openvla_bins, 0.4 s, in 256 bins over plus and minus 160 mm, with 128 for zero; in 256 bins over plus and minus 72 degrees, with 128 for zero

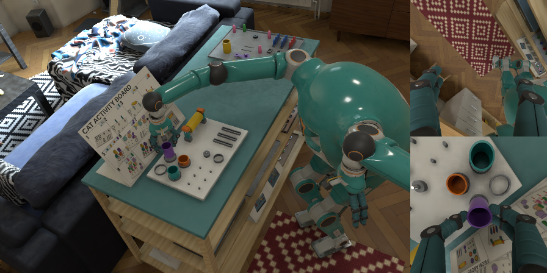R -151 38 1421, 14 68 72, -93 33 -13, 36, tips 0 -27 145, 12 26 146, -12 27 146. L 398 182 1020, 14 68 72, -28 -67 69, 126, tips 0 75 145, 12 -74 147, -12 -74 147. Base. Camera 1923, -14 -68 -72

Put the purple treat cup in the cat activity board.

128 131 131 128 128 128 43 128 128 128 128 128 128 128 128 128 128 128 128 128 128 128 255 128 128 128 128 128 128 128 128 128 128 128 128
